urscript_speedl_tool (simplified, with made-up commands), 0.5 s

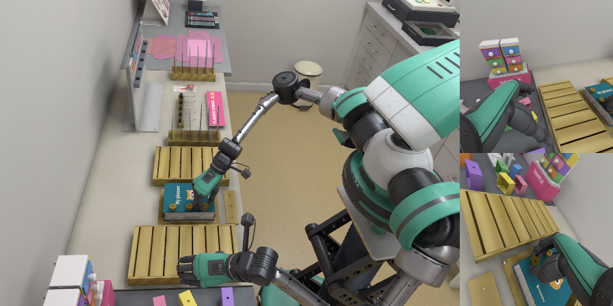R 2 966 830, 1 100 0, -75 1 -66, 14, tips 14 33 124, 24 63 125, 6 63 125, -10 40 62, -21 40 56. L 6 830 526, -10 83 55, 99 1 16, 96, tips 15 12 123, 21 -106 124, 4 -106 125, -13 -107 122, -28 -104 102. Base. Camera 1001, 6 65 75, 100 -9 0

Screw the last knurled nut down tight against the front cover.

right: speedl(in_tool([0.002, 0.003, 0.000, -0.02, 0.01, 1.72]), a=5)
right: rq_move(253)
right: set_thumb([0.000, 0.000, 0.000])
right: set_index([0.000, 0.000, 0.000])
right: set_middle([0.000, 0.000, 0.000])
right: set_ring([0.000, 0.002, -0.008])
right: set_little([-0.001, 0.000, -0.006])
left: speedl(in_tool([0.000, 0.000, 0.000, 0.00, 0.00, 0.00]), a=5)
left: rq_move(0)
left: set_thumb([0.000, 0.000, 0.000])
left: set_index([0.000, 0.000, 0.000])
left: set_middle([0.000, 0.000, 0.000])
left: set_ring([0.000, 0.000, 0.000])
left: set_little([0.000, 0.000, 0.000])
set_base([0.000, 0.000, 0.000])
